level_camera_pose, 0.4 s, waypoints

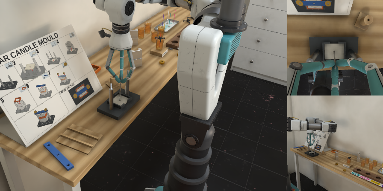R -50 590 904, 1 100 3, 86 -3 51, 3, tips 0 -8 199, 7 4 200, -7 4 200. Base. Camera 718, 4 59 81, 100 -6 0
R487648476501600503586497551003t500500500i500500500m500500500 B500500500

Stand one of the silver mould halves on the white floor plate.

R489638487501600503583498556024t500487501i511506500m489507499
